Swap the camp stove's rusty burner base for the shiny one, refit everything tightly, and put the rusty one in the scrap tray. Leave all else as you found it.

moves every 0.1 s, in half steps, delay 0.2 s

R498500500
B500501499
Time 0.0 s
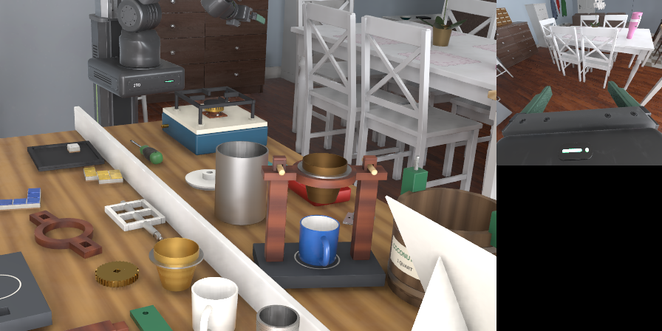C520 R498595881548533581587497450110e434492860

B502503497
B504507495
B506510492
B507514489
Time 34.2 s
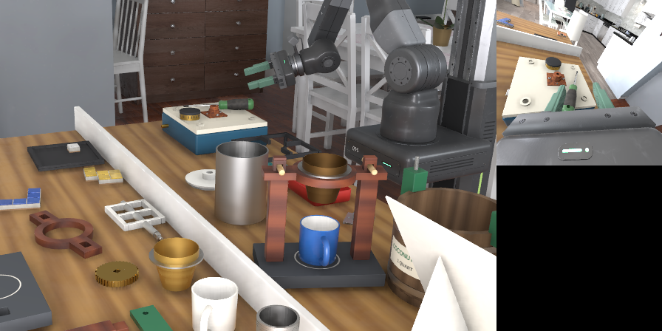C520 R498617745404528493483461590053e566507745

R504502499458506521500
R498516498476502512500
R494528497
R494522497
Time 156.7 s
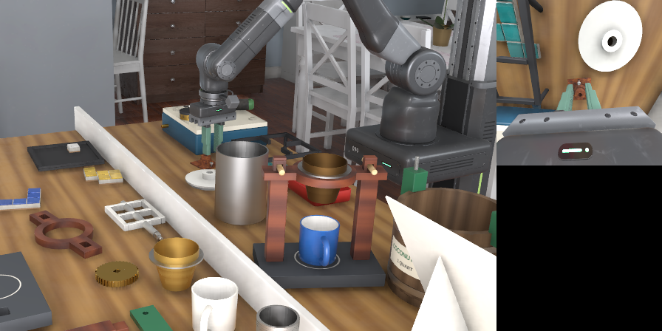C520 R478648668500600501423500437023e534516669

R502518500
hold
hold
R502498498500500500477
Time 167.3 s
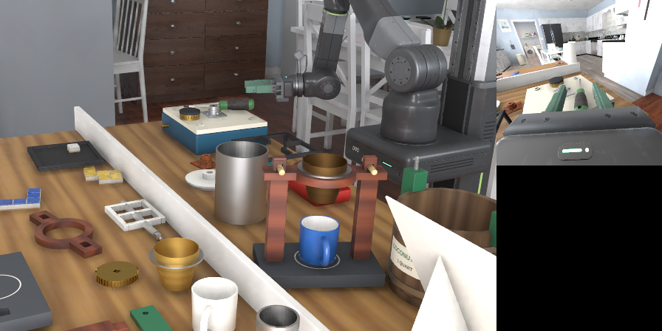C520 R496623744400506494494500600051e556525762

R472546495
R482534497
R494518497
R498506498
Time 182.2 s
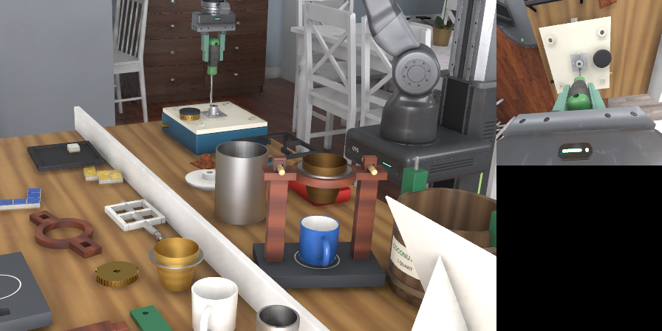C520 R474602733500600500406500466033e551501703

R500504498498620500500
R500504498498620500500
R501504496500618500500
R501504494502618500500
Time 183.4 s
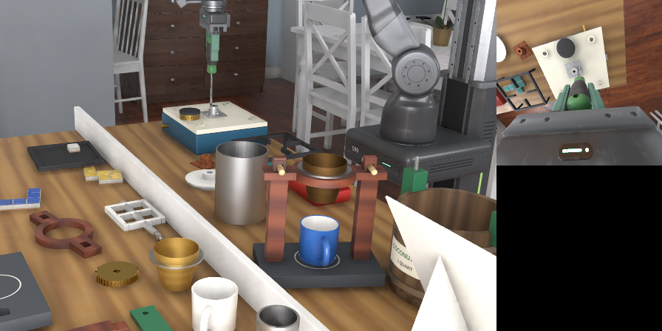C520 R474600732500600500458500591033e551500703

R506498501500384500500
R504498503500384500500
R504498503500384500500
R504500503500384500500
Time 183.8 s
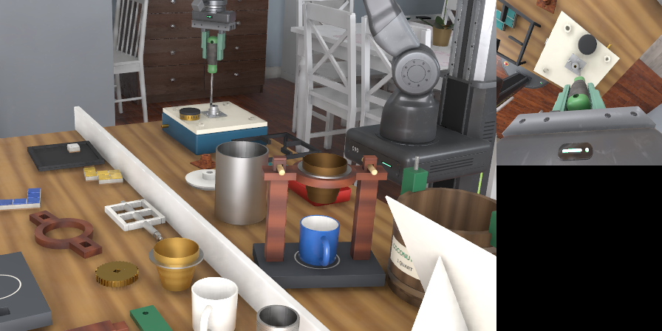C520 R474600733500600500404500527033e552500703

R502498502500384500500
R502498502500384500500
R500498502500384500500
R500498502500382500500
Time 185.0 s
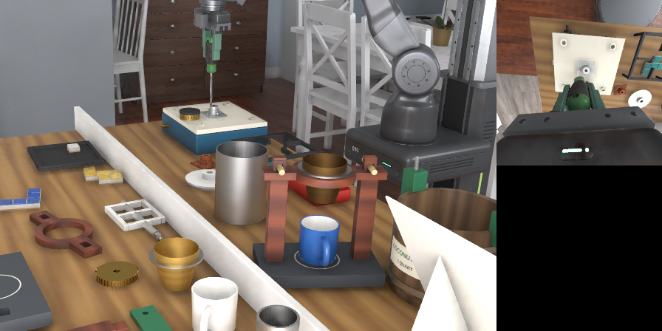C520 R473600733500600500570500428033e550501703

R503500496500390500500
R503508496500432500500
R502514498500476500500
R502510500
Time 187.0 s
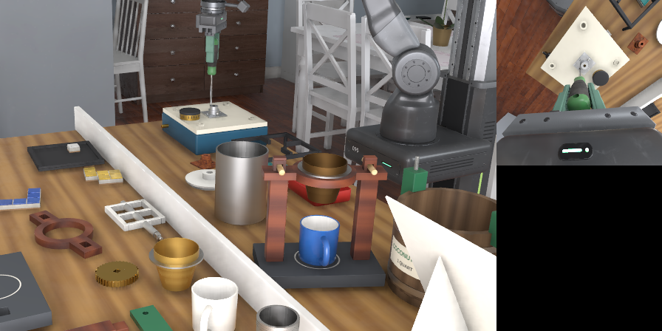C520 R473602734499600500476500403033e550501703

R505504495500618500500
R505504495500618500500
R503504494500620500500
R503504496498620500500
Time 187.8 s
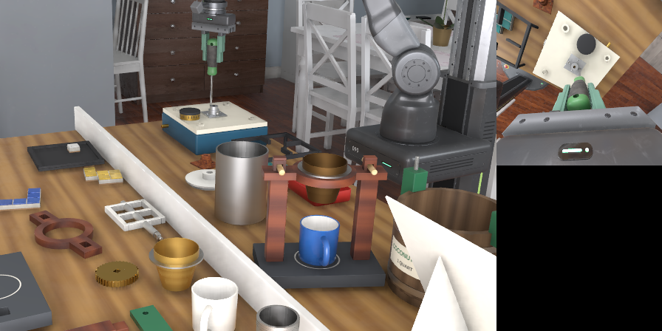C520 R474602733500600500413500550033e551501703

R500502498500610500500
R500496498500570500500
R502488498500520500500
R504488499500458500500
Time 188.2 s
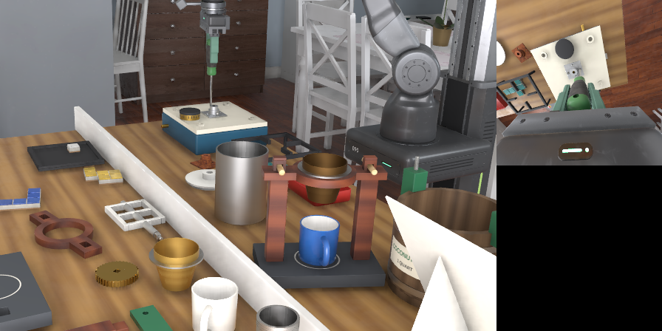C520 R473602732500600500481500598033e550501703

R504492499500410500500
R506498499500388500500
R506498499500384500500
R503498505498384500500
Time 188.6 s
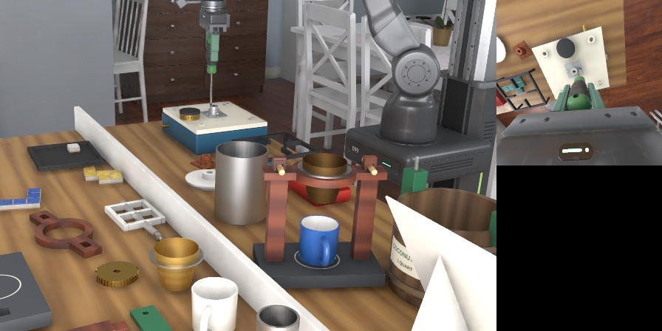C520 R473601732500600500468500595033e551500703

R503498505498384500500
R504498503500384500500
R504496501500384500500
R504498501500382500500
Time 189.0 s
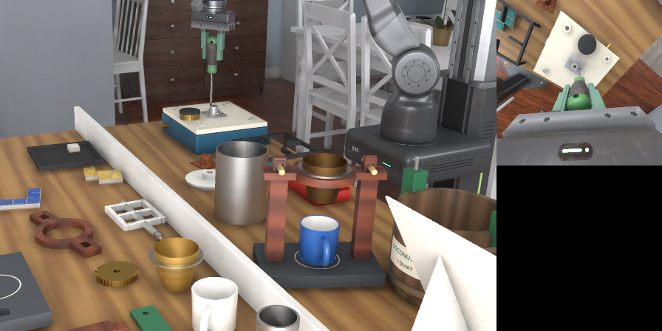C520 R474601733500600500404500527033e551500703

R502500502500382500500
R500498502500384500500
R500498502500384500500
R500498500500384500500
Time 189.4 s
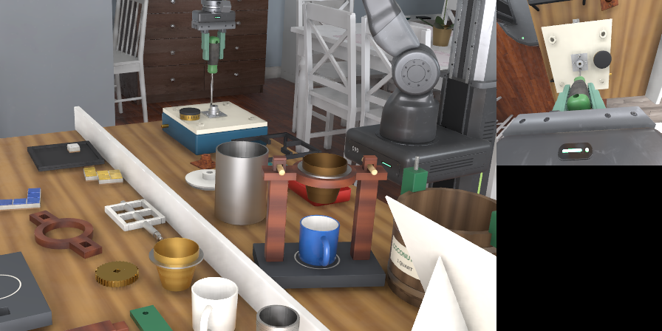C520 R474601733500600500418500443033e551500703

R500496500500384500500
R498496500500384500500
R498498500500384500500
R500498498500382500500
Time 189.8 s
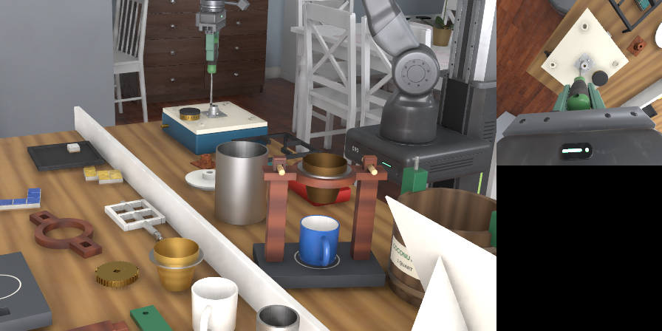C520 R473601734500600500490500401033e551501703

R501498496500382500500
R501498496500384500500
R501498496500384500500
R503498496500384500500
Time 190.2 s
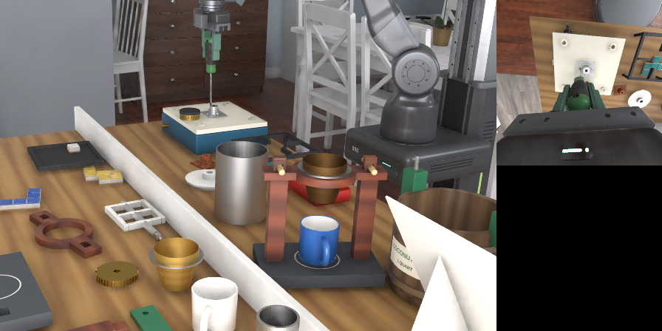C520 R473600734500600500562500421033e550501703

R505500497500392502500
R504506499500432502500
R502512500500476500500
R502510500500496500500
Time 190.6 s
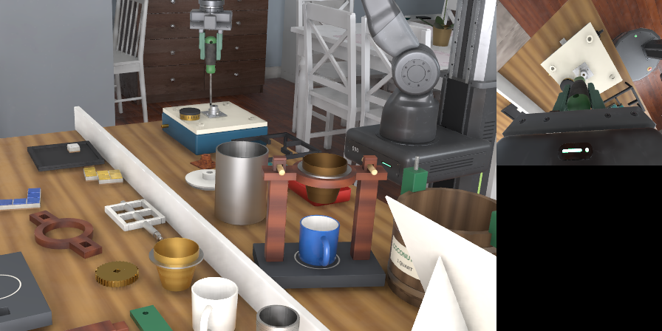C520 R472601733500600500600500496033e550501703

hold
hold
hold
R502506500500548500500
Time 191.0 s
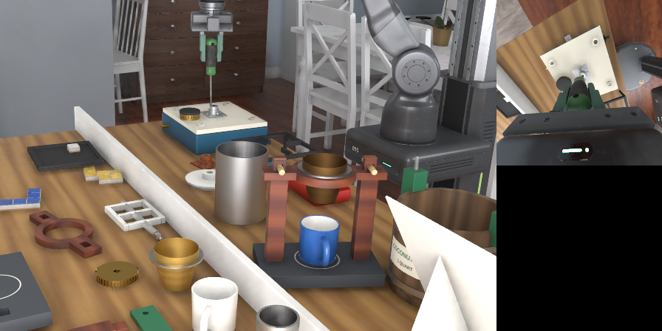C520 R473602733500600500599500516033e550501703

R502506500500598500500
R504506503500618500500
R504506501500618500500
R504506501500618500500
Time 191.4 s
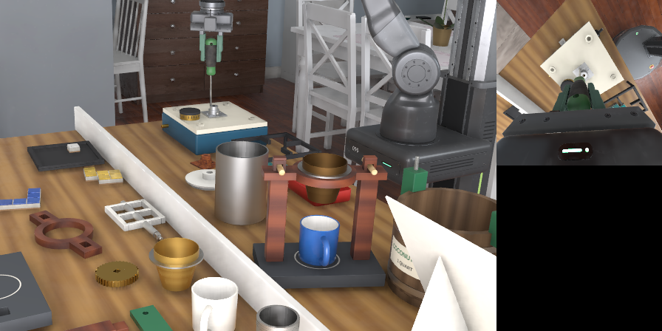C520 R473602733500600500600500493033e550501703

R502506500500618498500
R506506501500618500500
R507504497502620500500
R507504497502620500500
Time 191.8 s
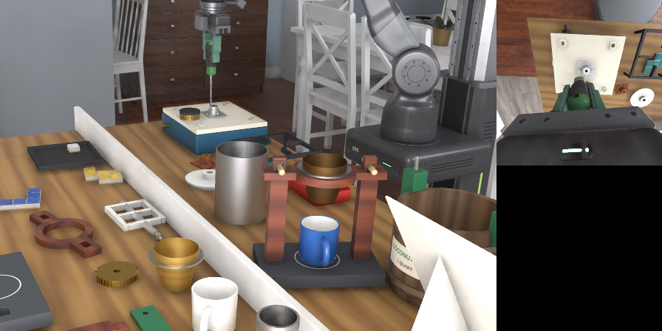C520 R473602734500600500559500419033e550501704

R502504498500618498500
R506504501498618500500
R505504497500618500500
R505504493502620500500
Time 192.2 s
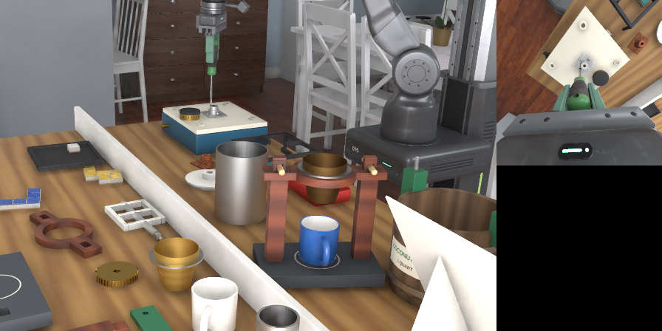C520 R473602734500600500466500406033e550501703

R505504495500620500500
R503504496500618500500
R502504498498618500500
R503504494500618500500
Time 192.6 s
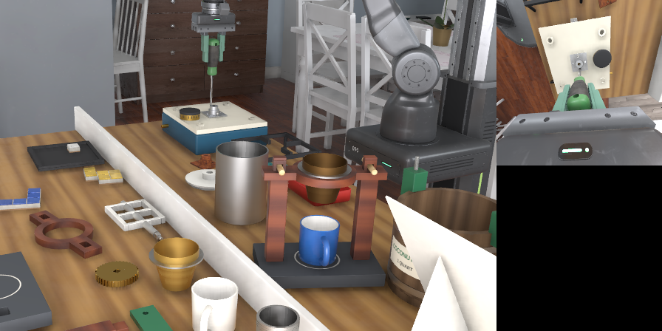C520 R474602733499600501406500466033e551501703

R503504496500620500500
R501504496500620500500
R501504496500618500500
R501504496500618500500
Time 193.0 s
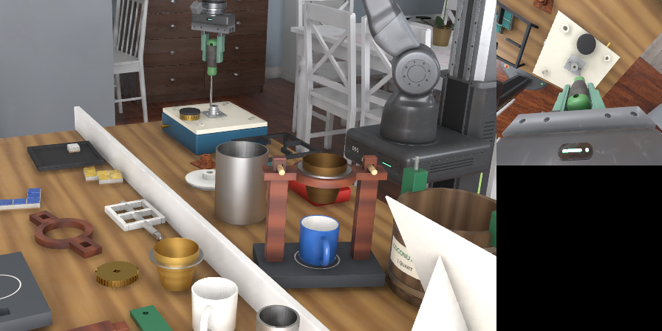C520 R474602733500600500408500540033e551501703

R503502496500612502500
R500496498500572500500
R503488496500518500500
R504488499500456500500
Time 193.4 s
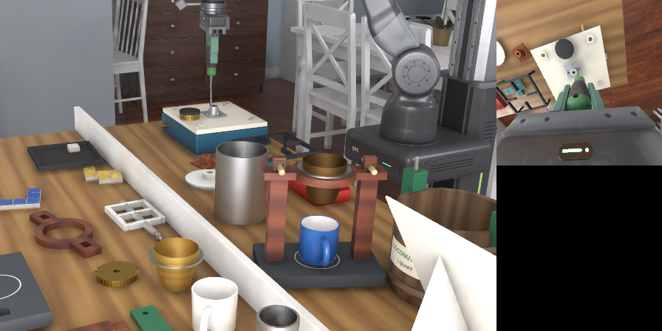C520 R473602732500600500472500596033e550501703

R504492501498410500500
R506498503498390500500
R506498501500384500500
R504496501500384500500
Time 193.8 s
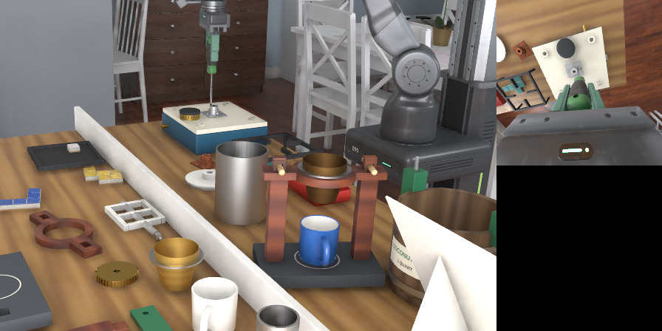C520 R473601732500600500458500591033e551501703

R504498501500384500500
R504500501500384500500
R504498501500382500500
R502498502500382500500
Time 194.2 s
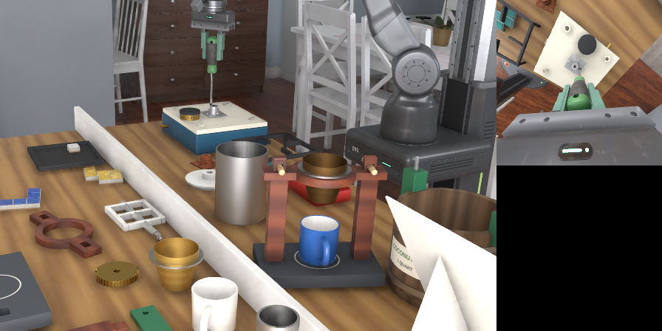C520 R474601733500600500404500527033e551500703

R502498502500384500500
R502498502500384500500
R502498502500384500500
R500498502500384500500
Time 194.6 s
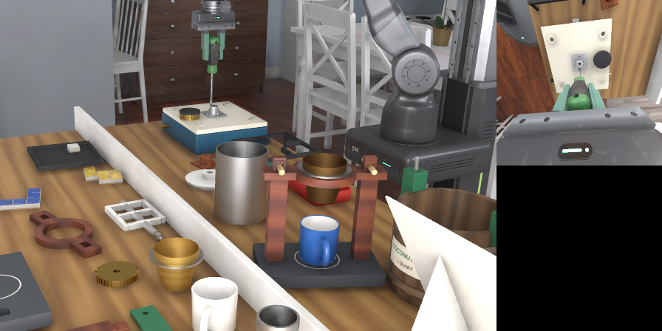C520 R474601733500600500417500444033e551500703

R500498500500384500500
R500496500500384500500
R498496498500382500500
R498498498500382500500
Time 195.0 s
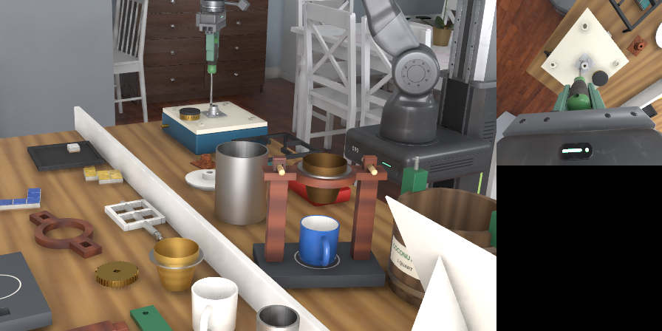C520 R473601734500600500490500401033e551501703

R498498498500384500500
R500498498500384500500
R501498496500384500500
R501498496500384500500
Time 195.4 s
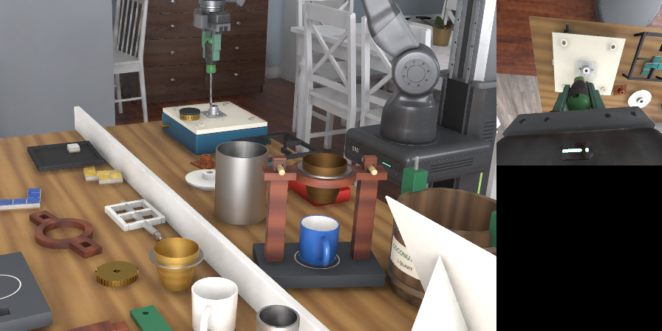C520 R473601734500600500570500428033e550501703

R503500496500392500500
R506508499500432502500
R506514499500474502500
hold
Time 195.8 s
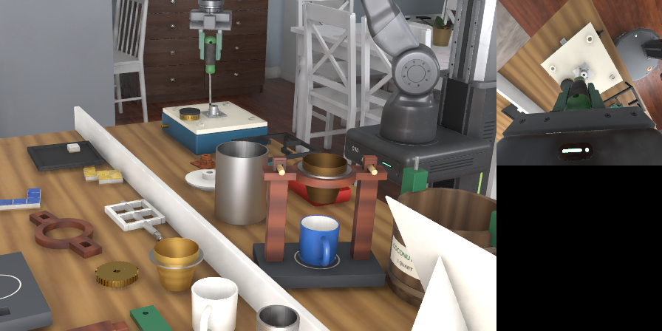C520 R472601733500600500600500505033e550501703

R502506498
hold
hold
R502506500500550500500
R502506500500598500500
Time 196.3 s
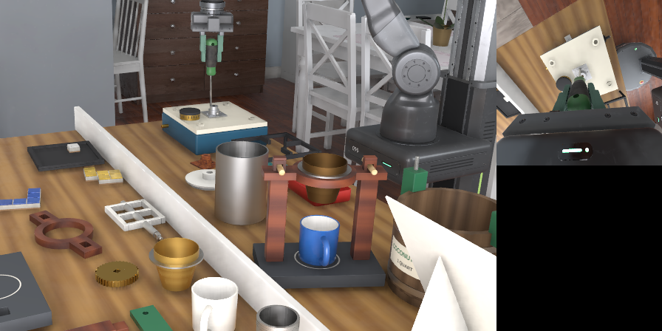C520 R473602733500600500599500517033e550501703

R502506500500616500500
R504506501500618500500
R504506501500620500500
R504506501500620500500
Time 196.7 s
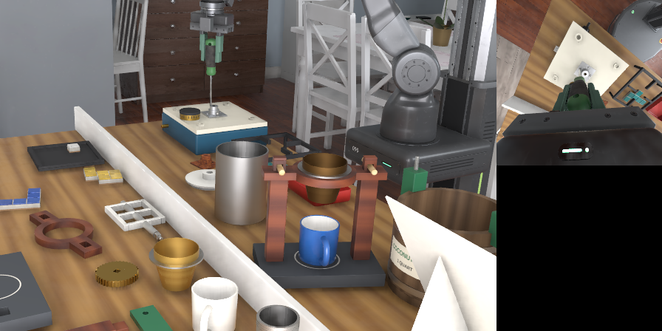C520 R473602733500600500588500452033e550501703

R506506501500618500500
R506506501500618500500
R506506499500620500500
R504504499500620498500
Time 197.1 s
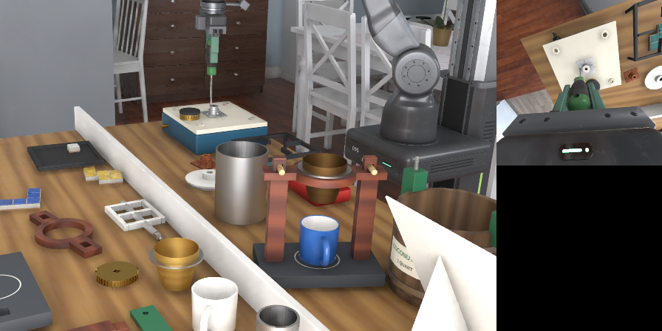C520 R473602734499600500530500405033e550501703

R505504497500618498500
R505504497500618498500
R507504497500620500500
R505504497500620500500
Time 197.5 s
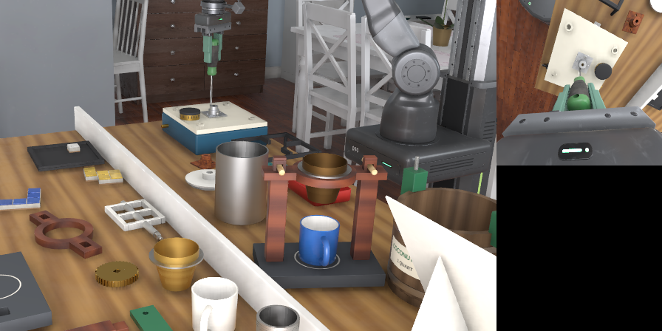C520 R473602734500600500446500416033e550501703

R505504495500618500500
R501504494500618498500
R503504494500620500500
R502504498498620500500
